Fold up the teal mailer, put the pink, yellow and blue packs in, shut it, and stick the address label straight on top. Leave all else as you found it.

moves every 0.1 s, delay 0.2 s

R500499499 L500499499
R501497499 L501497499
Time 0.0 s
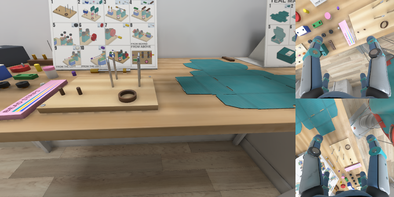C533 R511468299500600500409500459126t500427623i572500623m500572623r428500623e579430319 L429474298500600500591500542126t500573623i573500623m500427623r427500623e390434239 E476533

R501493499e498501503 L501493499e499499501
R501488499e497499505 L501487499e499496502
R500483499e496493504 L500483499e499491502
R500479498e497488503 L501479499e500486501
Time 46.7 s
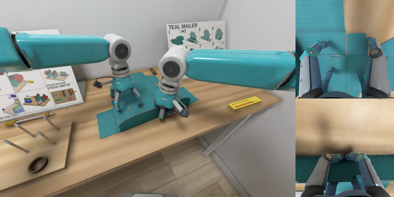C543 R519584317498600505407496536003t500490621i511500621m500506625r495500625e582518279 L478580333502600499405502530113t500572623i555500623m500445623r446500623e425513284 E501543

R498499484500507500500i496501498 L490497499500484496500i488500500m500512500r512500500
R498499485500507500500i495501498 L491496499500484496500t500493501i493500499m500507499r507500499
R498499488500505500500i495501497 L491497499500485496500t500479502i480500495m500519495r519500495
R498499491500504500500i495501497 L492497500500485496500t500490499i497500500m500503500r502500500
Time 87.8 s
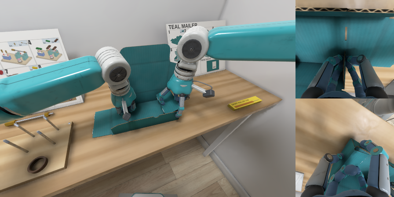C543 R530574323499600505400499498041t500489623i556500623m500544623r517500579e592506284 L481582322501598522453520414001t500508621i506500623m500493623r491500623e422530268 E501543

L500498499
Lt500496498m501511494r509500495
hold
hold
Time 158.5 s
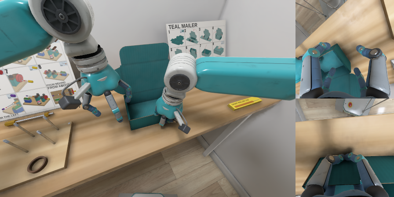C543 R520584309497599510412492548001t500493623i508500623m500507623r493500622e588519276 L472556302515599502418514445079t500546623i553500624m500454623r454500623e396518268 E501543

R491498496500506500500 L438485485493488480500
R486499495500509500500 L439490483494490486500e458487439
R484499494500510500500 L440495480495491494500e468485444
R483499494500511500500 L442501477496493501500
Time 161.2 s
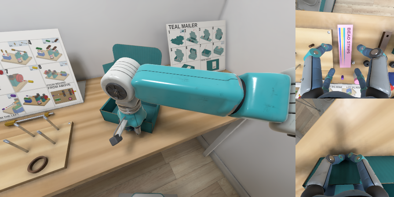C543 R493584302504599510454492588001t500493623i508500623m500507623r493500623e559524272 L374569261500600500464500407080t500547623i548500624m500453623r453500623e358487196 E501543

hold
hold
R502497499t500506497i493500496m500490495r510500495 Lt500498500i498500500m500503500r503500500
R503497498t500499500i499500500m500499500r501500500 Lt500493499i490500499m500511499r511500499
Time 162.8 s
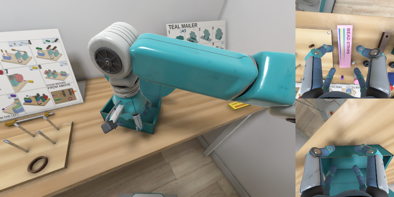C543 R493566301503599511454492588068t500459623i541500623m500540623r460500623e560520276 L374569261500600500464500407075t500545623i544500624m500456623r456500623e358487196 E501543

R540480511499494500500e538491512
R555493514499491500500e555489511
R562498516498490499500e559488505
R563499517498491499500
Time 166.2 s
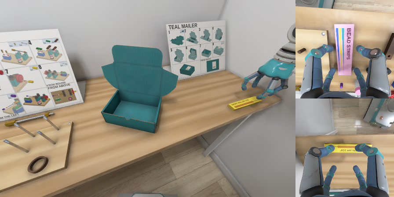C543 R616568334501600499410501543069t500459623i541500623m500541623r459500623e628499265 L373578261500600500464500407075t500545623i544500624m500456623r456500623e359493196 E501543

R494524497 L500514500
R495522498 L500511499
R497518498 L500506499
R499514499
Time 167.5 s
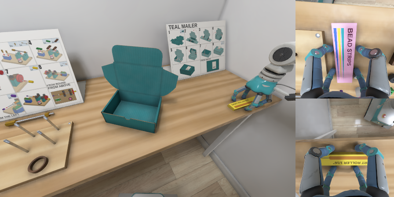C543 R614584333500600500410500544068t500460623i541500623m500541623r459500623e623507266 L373584261500600500464500407074t500544623i544500624m500456623r456500623e361498197 E501543

R499497499t500505500i495500500m500495500r505500500 L499498499t500495500i495500500m500505500r505500500
Rt500505500i495500500m500495500r505500500 Lt500499500i499500500m500501500r501500500
Rt500505500i495500500m500495500r505500500 Lt500495499i492500498m500507499r507500499
R500499500t500505500i495500500m500495500r505500500 Lt500490497i485500496m500514497r514500497
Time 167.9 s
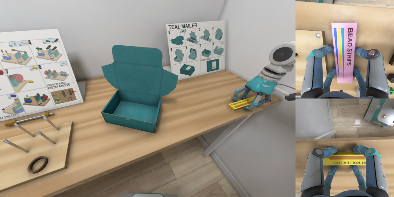C543 R613584333500600500410500544053t500467623i534500623m500534623r465500623e623507265 L373584261500600500464500407065t500538624i540500624m500460623r461500623e361498197 E501543

R500500500t500505500i495500500m500495500r505500500 L500500500t500487497i482500496m500518496r518500496
Rt500501500i499500500m500498500r502500500
Rt500505498i493500498m500492498r508500498 Lt500489497
R500498500t500510496i486500495m500486495r514500495 L500497499
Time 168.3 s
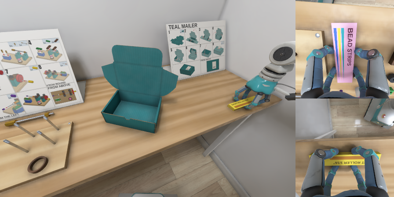C543 R614584333500600500410500544046t500471624i530500623m500530624r469500624e623507266 L373584261500600500464500407061t500537623i538500623m500462623r463500623e361498197 E501543

R500492499t500512495i483500493m500482493r518500493 L500491499
R500483499i484500494 L500483500
R501473499m500484494r516500494 L500473500
R501464500 L500464500
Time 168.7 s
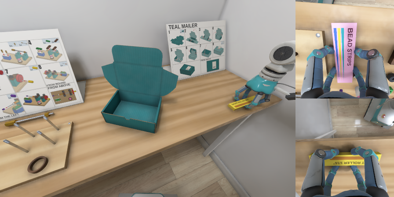C543 R613582333500600500410500544042t500473623i528500622m500528623r471500623e624505265 L373582261500600500464500407061t500537623i538500623m500462623r463500623e360495197 E501543

R499456499500501500500 L500456500
R495454495 L503452502
R484465484500503501500e515483492 L514458510500502500500
R472476474500505501500 L525466519500505500500
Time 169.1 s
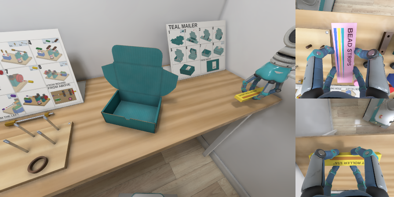C543 R613566333500600500411500545042t500473622i528500622m500528623r471500623e630498263 L373566261500600500464500407061t500537623i538500623m500462623r463500623e357482196 E501543

R466486469499506500500 L533477525500506500500
R463491468499507500500 L538485528500507500500
R462492467500507501500 L540488530500508499500e501523542
R463492466500507501500 L541488529500508499500
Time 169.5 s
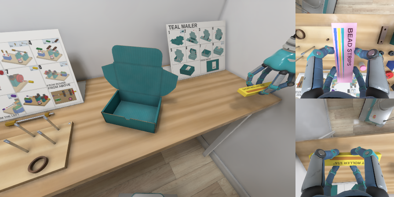C543 R601557322500600500414500551042t500473622i528500622m500528623r471500623e635495258 L385553270499600500457499410061t500537623i538500623m500462623r463500623e355481209 E501543

R463492467499507501500 L543489526500507500500
R462492466499507501500 L546491524501508500500
R463492467499507500500 L547494519501508499500
R463492467499506500500 L548497513501508499500
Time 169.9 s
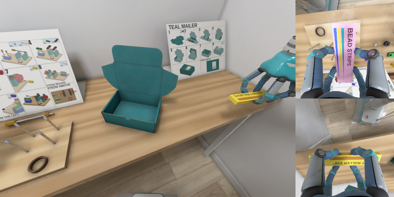C543 R586554309500600500419499559042t500473622i528500622m500528623r471500623e636497256 L401549280499600499449499414061t500537623i538500623m500462623r463500623e357491224 E501543

R463492467500506500500 L550500508500508499500
R464493467500507501500 L552501505500508500500e525518543
R471494474499506501500 L550502503500508500500e524505545
R479495481499504500500 L549502502500508499500e525502542
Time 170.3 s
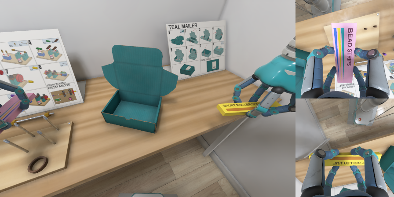C543 R568551293500600501426500568042t500473622i528500622m500528623r471500623e630504259 L425549287500600499437500422061t500537623i538500623m500462623r463500623e369506247 E501543

R490497490 L539502502500506499500e523501533
R497498496 L528501501501505500500e519502523
L515499500
hold
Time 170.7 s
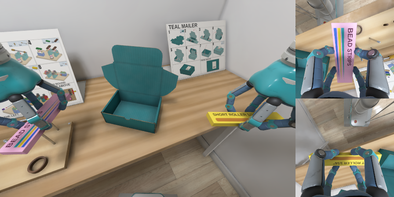C543 R560550286500600500430500571042t500473622i528500622m500528623r471500623e627507261 L444550288500600500429500429061t500537623i538500623m500462623r463500623e379506262 E501543

hold
L499499499
hold
hold
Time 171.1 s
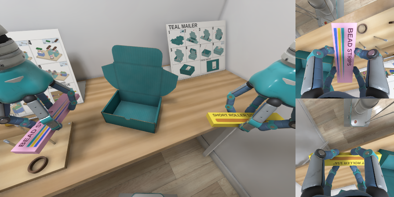C543 R560550286500600500430500571042t500473622i528500622m500528623r471500623e627507261 L446550289500600500428500430061t500537623i538500623m500462623r463500623e380507263 E501543

B500500498
B499500494
B498500486
B496500477
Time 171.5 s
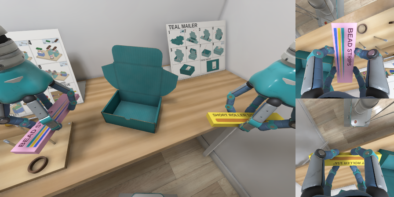C543 R560550286500600500430500571042t500473622i528500622m500528623r471500623e627507260 L446550288500600500428500430061t500537623i538500623m500462623r463500623e380507263 E501543

B495499470
B494498464
L501499501 B493497457
B492497449
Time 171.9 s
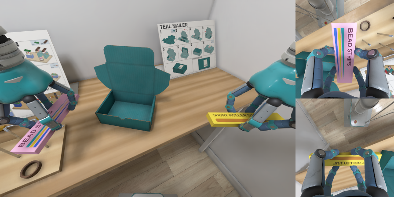C543 R560550286500600500430500571042t500473622i528500622m500528623r471500623e627507261 L446550288500600500428500430061t500537623i538500623m500462623r463500623e380507263 E501543

B492496442
R501499499 B491494436
R501499500500501500500 B489493429
B488492419
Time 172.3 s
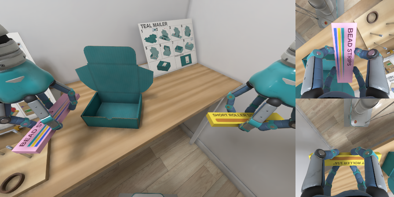C543 R560550286500600500430500571042t500473622i528500622m500528623r471500623e627507261 L447550289500600500428500430061t500537623i538500623m500462623r463500623e380507263 E501543

L501499499 B489490411
R501499499 B489488405
B488487401
B488486398
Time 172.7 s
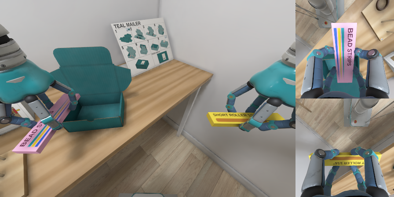C543 R560550286500600500430500572042t500473622i528500622m500528623r471500623e627507260 L447550289500600500428500430061t500537623i538500623m500462623r463500623e380507264 E501543

B488484396
B487482395
B486480393
L500498499500501500500 B486478391
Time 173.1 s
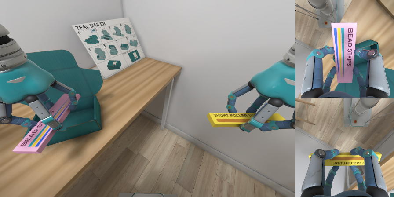C543 R560550286500600500430500572042t500473622i528500622m500528623r471500623e627507260 L447550289500600500428500430061t500537623i538500623m500462623r463500623e380507263 E501543

B486476393
Ri485499495r515499494 B487474394
Ri485499495r515499494 B487472396
R500499500i485499495r515499495 Lt500490498i484499497r517499496 B487470402
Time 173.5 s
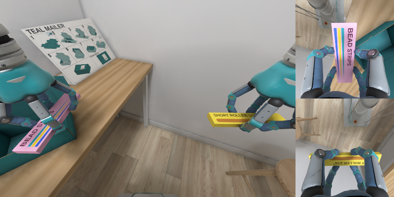C543 R561550286500600500430500572042t500473622i528500622m500528623r471500623e626507265 L447550289500600500428500431061t500537623i538500623m500462623r463500623e379507261 E501543

B486467410
B487465413
B487464413
Ri485499495r515499495 B488462422
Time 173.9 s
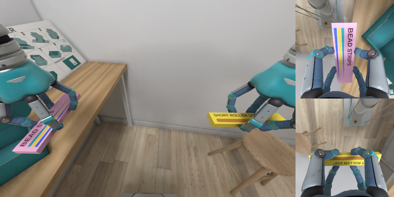C543 R561550286500600500430500572042t500473622i528500622m500528623r471500622e628507261 L447550289500600500428500431061t500537623i538500623m500462623r463500623e380507264 E501543

Ri485499495r515499495 B489460432
Ri485499495r515499495 B490458437
Ri485499495r515499495 B491457445
Ri485499495r515499495 L500499500500499500500 B492455449
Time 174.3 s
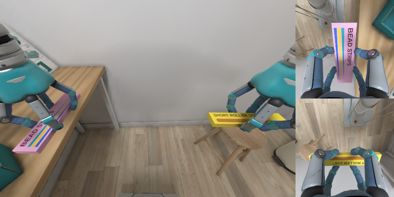C543 R561550286500600500430500572042t500473622i528500622m500528623r471500622e627507263 L447550289500600500428500431061t500537623i538500623m500462623r463500623e380507262 E501543

Ri485499495r515499495 B494455451
Ri485499495r515499495 B497454456
R500499500i485499495r515499495 B500453466
Ri485499495r515499495 L500499500 B500452483
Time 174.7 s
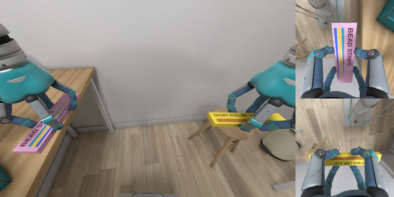C543 R561550286500600500430500572042t500473622i528500622m500528623r471500622e628507261 L447550289500600500428500430061t500537623i538500623m500462623r463500623e380507264 E501543

R499499501i485499495r515499495 B495452504
Ri485499495r515499495 B486452510
R500497496501499500500i485498495r515498495 L499497495 B477454516
R500498497i485498495r515498495 B469456527
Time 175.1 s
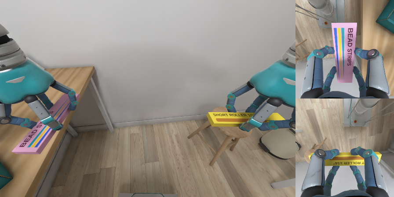C543 R560550286500600500430500572042t500473622i528500622m500528623r471500622e628506260 L447550288500600500428500430061t500537623i538500623m500462623r463500623e380507263 E501543

Ri485498495r515498495 B463457537
Ri485498495r515498495 B458459545
Ri485498495r515498495 B455461549
Ri485498495r515498495 B453464550
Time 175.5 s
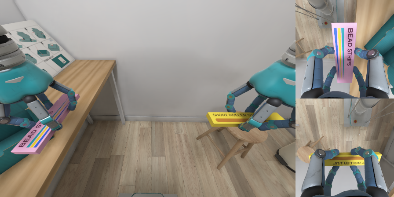C543 R560550286500600500430500571042t500473622i528500622m500528623r471500622e627507260 L447550288500600500428500430061t500537623i538500623m500462623r463500623e380507263 E501543

R500499500i485498495r515498495 L500499500 B453467549
Ri485498495r515498495 B457470543
Ri485498495r515498495 B461472539
Ri485498495r515498495 B468474529
